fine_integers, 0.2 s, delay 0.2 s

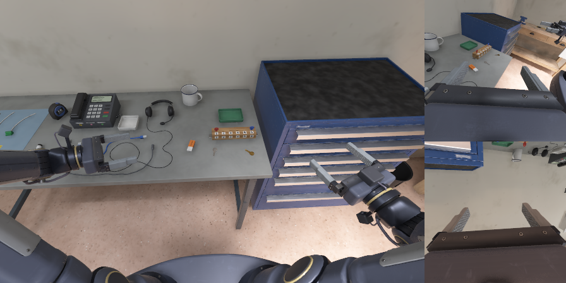R 357 -343 268, 94 34 -9, -35 93 -11, 110. L 455 231 218, 37 -90 -20, -90 -41 14, 110. Camera 49 -4 709, 65 -3 -76, -5 -100 0
35651,-34258,26762,-3751,16163,1808,11000,45523,23106,21816,17152,-9751,12672,11000

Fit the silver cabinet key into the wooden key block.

37072,-32388,26361,-5364,16466,1934,6300,45511,23097,21807,17148,-9762,12678,11000
